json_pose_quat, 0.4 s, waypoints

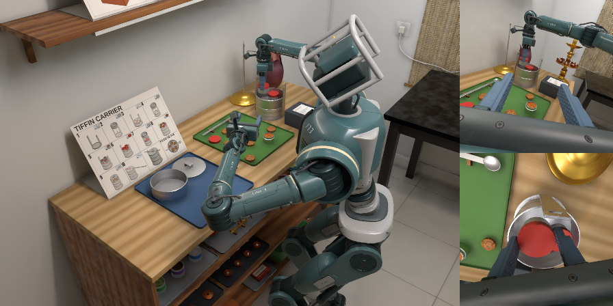R 433 -610 157, 0 0 -100, 10 -99 0, 53. L 369 -137 249, 2 -100 1, -100 -2 1, 68. Base. Camera -2 1194 1050, 26 -78 -57, -95 -30 -3
{"right": {"position": [0.433, -0.610, 0.157], "rotation": [0.000, -0.999, -0.051, 0.002], "gripper": 0.053}, "left": {"position": [0.369, -0.137, 0.249], "rotation": [0.499, 0.506, -0.489, 0.506], "gripper": 0.068}, "base": [0.000, 0.000, 0.000]}

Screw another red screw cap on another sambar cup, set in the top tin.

{"right": {"position": [0.435, -0.610, 0.114], "rotation": [0.000, -0.999, -0.050, 0.001], "gripper": 0.043}, "left": {"rotation": [0.498, 0.506, -0.489, 0.507]}}
